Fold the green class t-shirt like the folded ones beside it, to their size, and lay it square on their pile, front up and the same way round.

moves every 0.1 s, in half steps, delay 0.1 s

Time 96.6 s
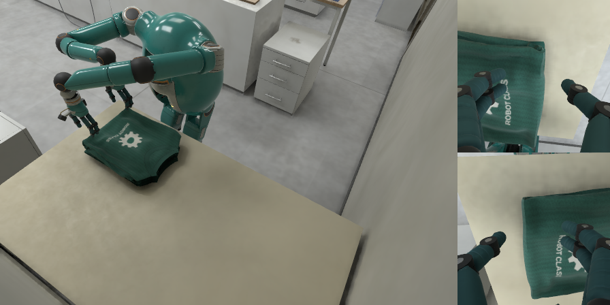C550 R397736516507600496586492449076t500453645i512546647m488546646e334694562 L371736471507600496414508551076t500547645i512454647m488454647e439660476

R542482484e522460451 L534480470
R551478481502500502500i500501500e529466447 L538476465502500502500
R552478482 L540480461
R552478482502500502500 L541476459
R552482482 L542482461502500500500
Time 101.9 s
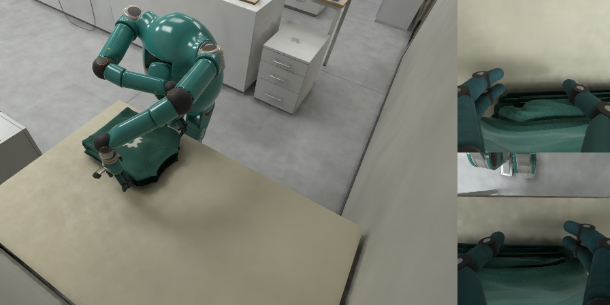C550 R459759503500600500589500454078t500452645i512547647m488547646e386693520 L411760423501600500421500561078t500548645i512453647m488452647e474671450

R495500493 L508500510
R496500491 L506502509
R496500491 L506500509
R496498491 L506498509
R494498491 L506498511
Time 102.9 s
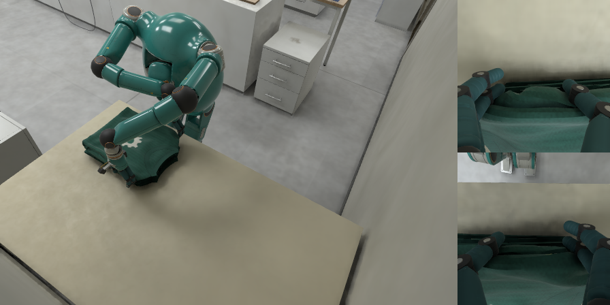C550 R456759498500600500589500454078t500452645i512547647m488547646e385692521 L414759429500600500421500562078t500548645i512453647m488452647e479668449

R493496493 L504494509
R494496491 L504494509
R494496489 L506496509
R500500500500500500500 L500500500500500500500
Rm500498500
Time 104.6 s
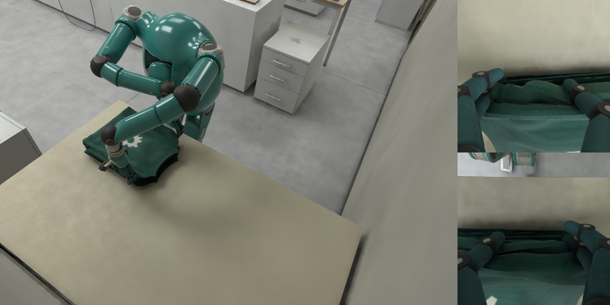C550 R455757497499600499589500454078t500452645i512547647m488547647e385691520 L415757430500600500422500562079t500549645i512453647m488452647e480667449

R497496493m500501499 L503496505502500498500
R496496489 L505498507
R492498486m500501500 L506500511
R500500500500500500500 L500502500500500500500
R502500502498502500500 Lm500502500
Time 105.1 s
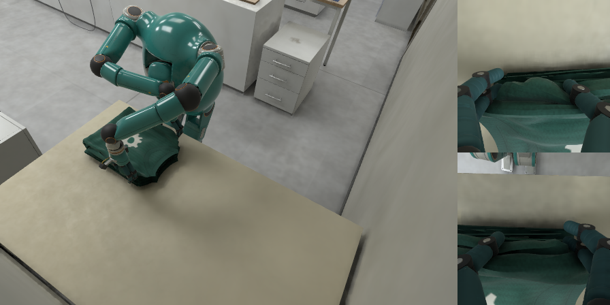C550 R455757496500600500589500455079t500452645i512547647m488548646e385691520 L416755431500600500422500562080t500549645i512453647m488451647e481666449

hold
Lm500501500
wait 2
R502500502500502500500 L498502498t500499501
R503500507 L497502493
R506498511 L494502489
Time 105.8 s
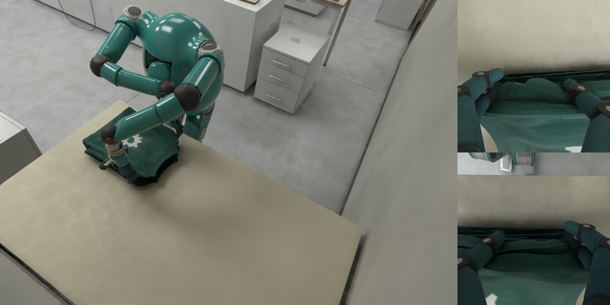C550 R455757497500600499589500454079t500452645i512547647m488548646e384691521 L415756430500600501422500562079t500549645i512453647m488452647e480667449

R508498512 L491500486
R509498514 L489496486
R509498516 L489496484t500501500
R508496514 L491496484
R506494511 L494494489498498500500
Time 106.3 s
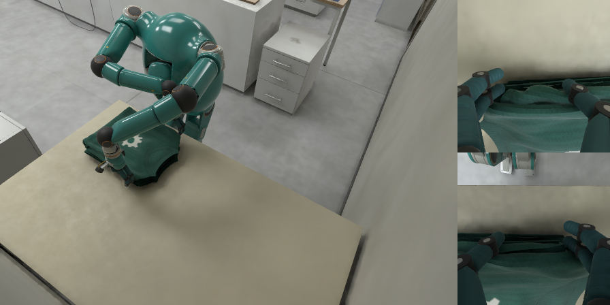C550 R457756500500600499589500454079t500452645i512547647m488548646e385691520 L413755426500600501422500562079t500548646i512453647m488452647e477668450

R505490507 L495492493
R501488504 L496488497
R497478504 L496478501
R495466503 L495468503
R493456503 L495458505
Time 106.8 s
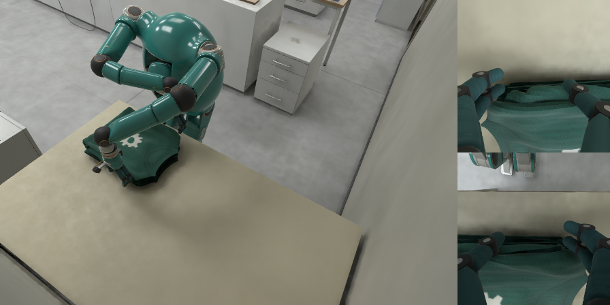C550 R458752502500600499589500454079t500452645i512547647m488548646e385689520 L412751425500600500421500562079t500549646i512453647m488452647e477666450

R493450505502502500500 L493452507
R491450504 L493452507
R487454502 L492456509500498500500
R484456501500502500500 L491458515500494500500
R478458498500504500500 L490460520500492500500
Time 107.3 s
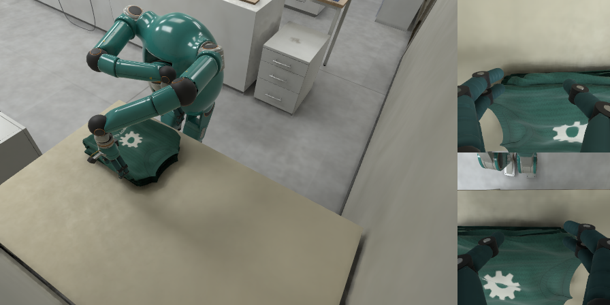C550 R455740503500600500588500453079t500452645i512547647m488548646e383683520 L410740427500600500421500561079t500549646i512453647m488452647e477661451

R471458494 L490460529500492498500
R465458491500504500500 L489458535500492500500
R461458490500504500500 L490458541500494500500
R458460488500504500500 L491460545500494500500e498464512
R460464488 L492464543500492500500
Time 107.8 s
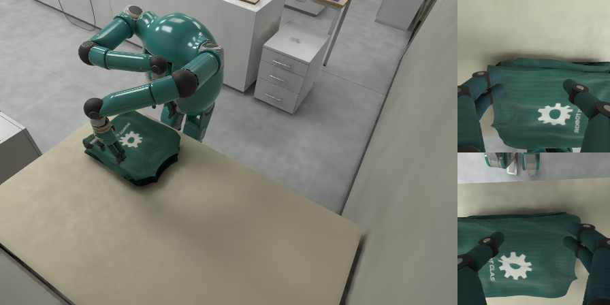C550 R447728501500600499586500450079t500452645i512547647m488548646e375677522 L407729435500600500417500555079t500549646i512453647m488452647e478653453

R463470489500502500500 L491470537
R473480491 L495480526502496498500
R483486495 L497486518
R492492498 L498494508
L500498502
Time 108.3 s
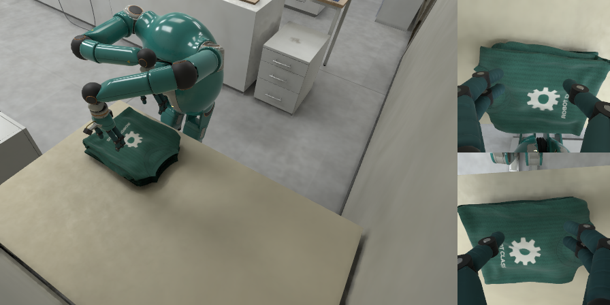C550 R438721498500600499586500448079t500452645i512547647m488548646e369673525 L405721444500600500414500551079t500549646i512453647m488452647e477647455

R500500500
L500500500
hold
R504502501 L501502496
R510506502 L500506490
R518510503502498500500 L501510484500502500500
R523514507502496500500 L502514480500504500500
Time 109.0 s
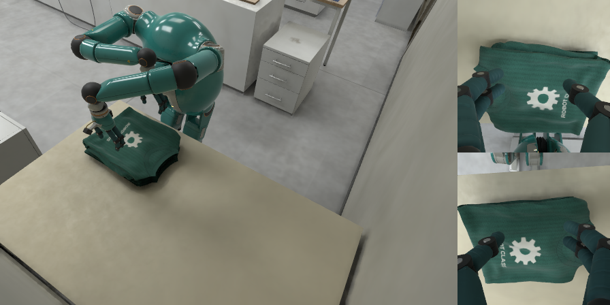C550 R439722499500600500586500448079t500452645i512547647m488548646e371674524 L405722443501600500414500551079t500549646i512453647m488452647e477648455

R527520507500494500500 L501520476500506500500
R531524510500494500500 L499524471500506502500
R529528510500494500500 L501528474500506502500
R527532507500492500500 L501530474500506500500
R525534507500492500500 L500532478498506500500
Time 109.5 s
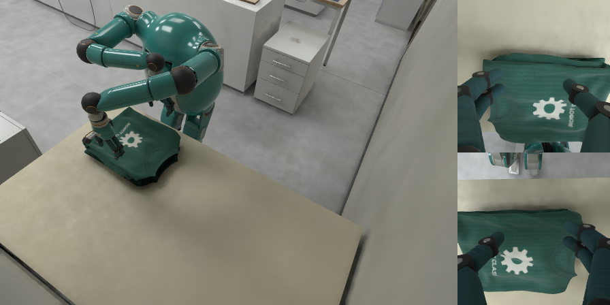C550 R447728501500600500588500453079t500452645i512547647m488548646e376677522 L406728436500600500417500556079t500549646i512453647m488452647e476654453

R521536506500494500500 L500534480498508500500
R517536505500494500500 L501534482500508500500
R516538503500494500500 L503536486500506502500
R512540502500496500500 L502538488
R509542504500498500500 L502540490500502500500
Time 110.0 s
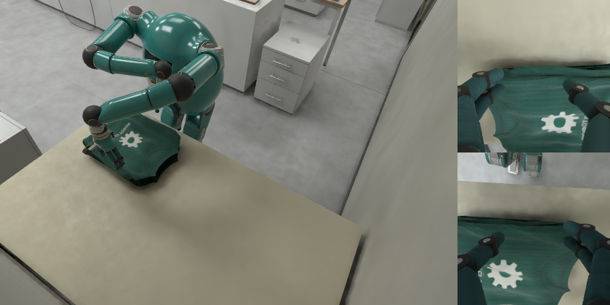C550 R452737502499600500591501458079t500452645i512547647m488548646e380682521 L406737431500600500421500561079t500549646i512453647m488452647e475659452

R507546503 L501544494
R506550501 L501546494
R504546501 L501544494
R502540500e500514502 L501538496
R500528500 L500528498
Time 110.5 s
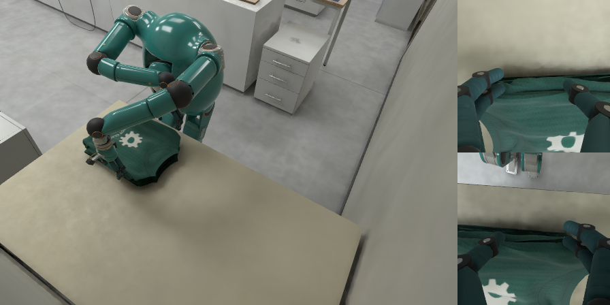C550 R454749503499600501591501459079t500452645i512547647m488548646e382689521 L406749429500600500421500562079t500549646i512453647m488452647e473666451

R500518500 L500518500
R500510500
hold
hold
hold
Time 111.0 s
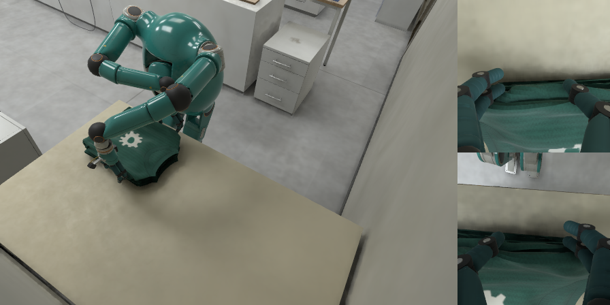C550 R454754503499600500591501459079t500452645i512547647m488548646e382690521 L406753429500600500421500562079t500549646i512453647m488452647e472668451

Li500488500
Li500486500
Li500480497
Li500482497
Li500485497
Li500488497
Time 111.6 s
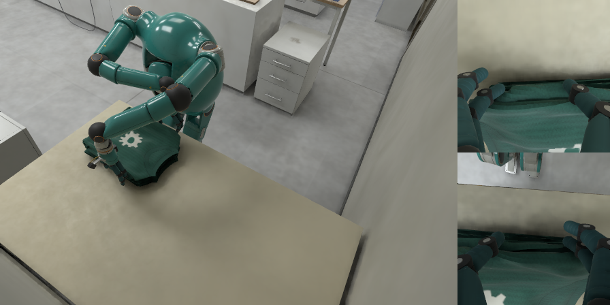C550 R454754503499600500591501459079t500452645i512547647m488548646e382690521 L406753429500600500421500562090t500549646i512430645m488452647e473668451

Li500489497
Li500490497
Li500491497
Li500491496
Li500492496
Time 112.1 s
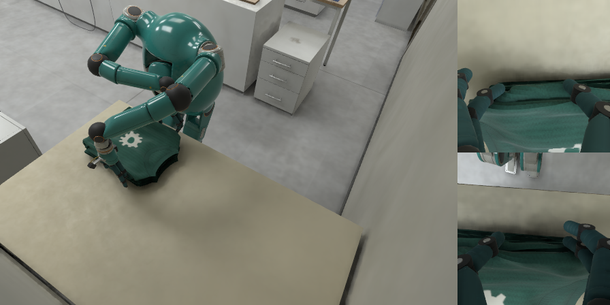C550 R454754503499600500591501459079t500452645i512547647m488548646e382690521 L406753429500600500421500562098t500549646i512414640m488452647e473668451

Li500495497
Ri500510500
Ri500509501
Ri500517498
Ri500518496
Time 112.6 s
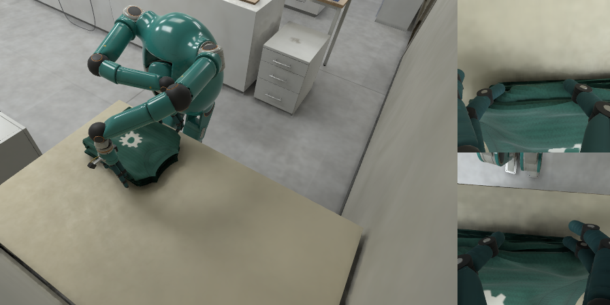C550 R454754503499600500591501459084t500452645i512557647m488548646e382690521 L406753429500600500421500562102t500549646i512408637m488452647e473668451

Ri500517496
Ri500512497
Ri500509498
Ri500508498
Ri500507498
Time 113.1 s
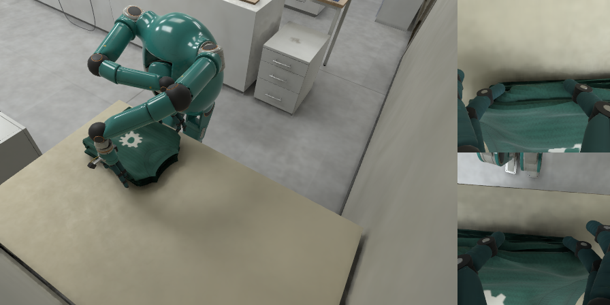C550 R454754503499600500591501459093t500452645i512576643m488548646e382690521 L406753429500600500421500562102t500549646i512407637m488452647e473668451

Ri500507498
Ri500506498
Ri500506498
Ri500506498
Ri500506497
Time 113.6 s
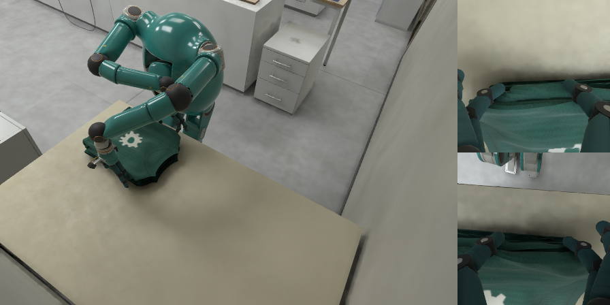C550 R454754503499600500591501459098t500451645i512587640m488548646e382690521 L406753429500600500421500562102t500549646i512407637m488452647e473668451

Ri500505497 L502502500
R498500498i500503498 L502502502
R497502495500498500500 L503502505
R495504493i500501500 L503502505
R496504491 L505504505
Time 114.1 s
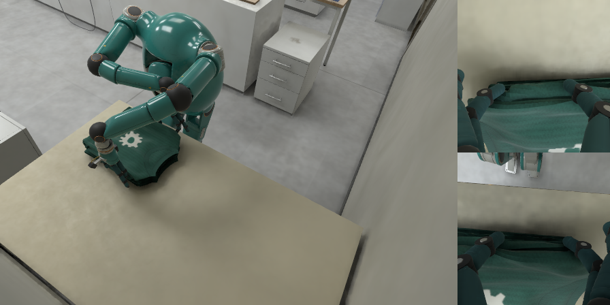C550 R453754502499600500592501460102t500451645i512593636m488548646e382691521 L407753430500600500421500561102t500549646i512407637m488452647e473668451

R496502491 L505504507e502492500
R496502491 L505504507
R494502491 L504502509
R494504491498500498500 L506502509
R494504491 L506502509
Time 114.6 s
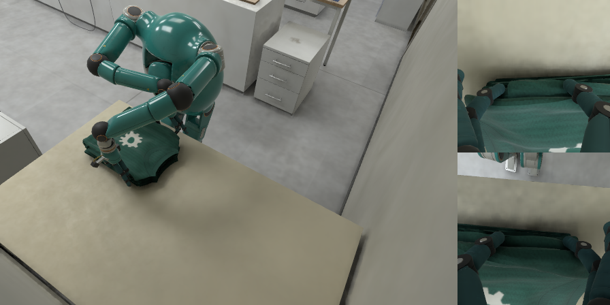C550 R452755500500600500592500460102t500451645i512593637m488548646e381691522 L408754432500600500421500562102t500549646i512407637m488452647e474667451

R494502491 L504502509
R494502489 L504502509
R494502491500498500500 L506502509
R494502491 L506504509
R492502488 L506504509
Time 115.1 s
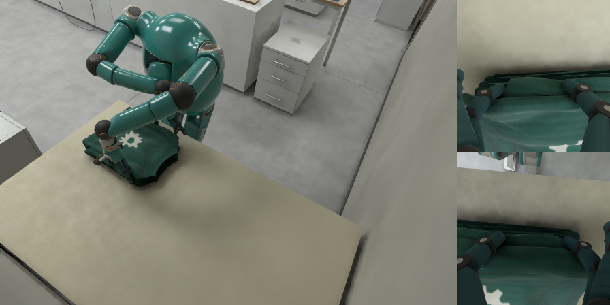C550 R451755498500600500592500461101t500452645i512593637m488548646e380691522 L410754434500600499421500562102t500549646i512407637m488452647e476666451

R491504486 L506506509
R500502500500500500500 L497502495
L496504491
L497504495
hold
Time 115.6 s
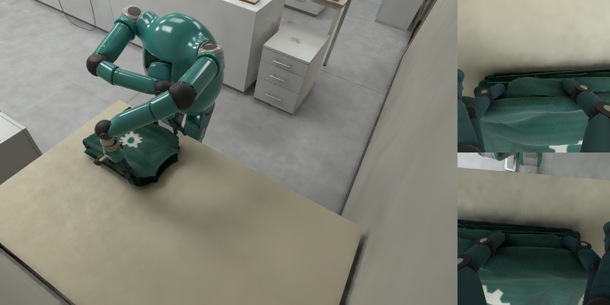C550 R451755498500600501592500460101t500452645i512593637m488548646e380691522 L410755434500600500421500561102t500549646i512407637m488453647e476666450

hold
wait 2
R498502498498498500500 L500502502
R497500495 L502500502
R495498493 L503500505
L503500505
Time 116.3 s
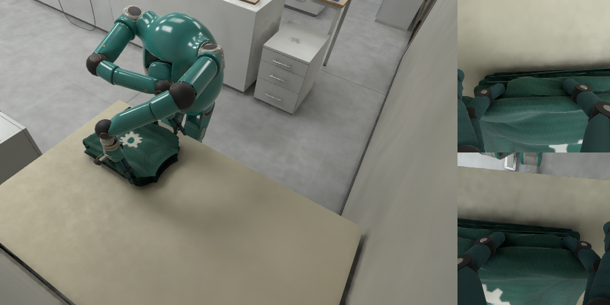C550 R450755497500600500592500461101t500452645i512593637m488548646e380691522 L410754435500600500421500561102t500549646i512407637m488452647e476666450

R497500493 L503500505
R497500493 L503500505
R497500493 L503502505
R497502495 L503502507
R497502495 L505502507
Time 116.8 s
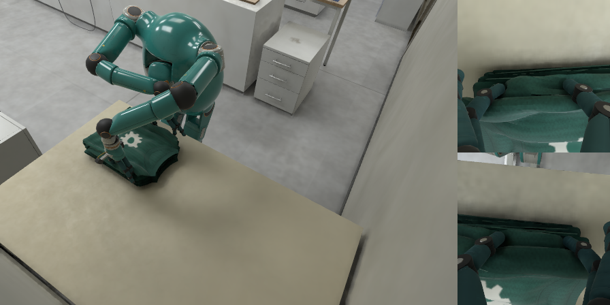C550 R450755496500600500592500461102t500452645i512593637m488548646e380691522 L411754436500600500421500562102t500549646i512407637m488452647e477665450

R497502495 L505504507
R497502493 L503504505
R497502493 L505502505
R497502493 L505502507
R495502493 L505504507
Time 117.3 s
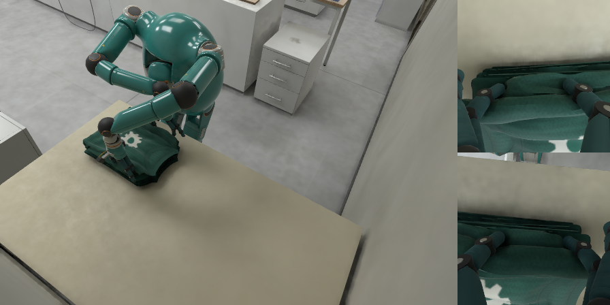C550 R449755494500600500592500461102t500451645i512593637m488548646e380691522 L411754437500600500421500561102t500549646i512407637m488452647e478664450

L503502505
R497502495 L503502505
R497502493 L505504507
R497502493 L505502507
R497502493 L505502505
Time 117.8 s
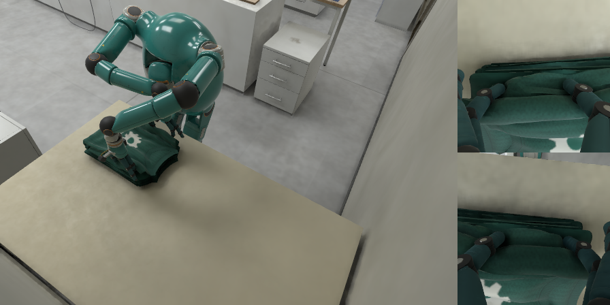C550 R448755493500600500592500461102t500451645i512593637m488548646e379690522 L413754439500600500421500561102t500549646i512407637m488452647e479664450

R497502493 L503504505
R497502493 L503504505
R497502493 L505502507
R497502495 L505502507
R495502495 L503502505
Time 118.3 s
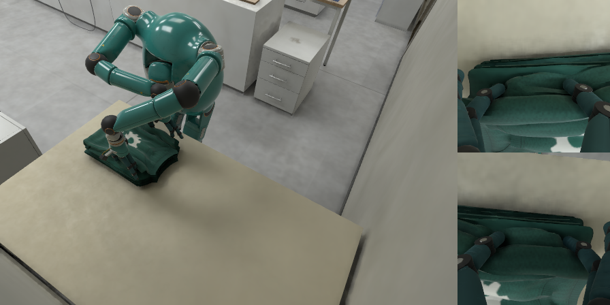C550 R447755492500600500592500461102t500452645i512593637m488548646e379690522 L413754441500600500421500561102t500549646i512407637m488453647e480663450

R495502493 L503502505
R497502493 L505502507
R497502493 L505504507
R497502493 L503502505
hold
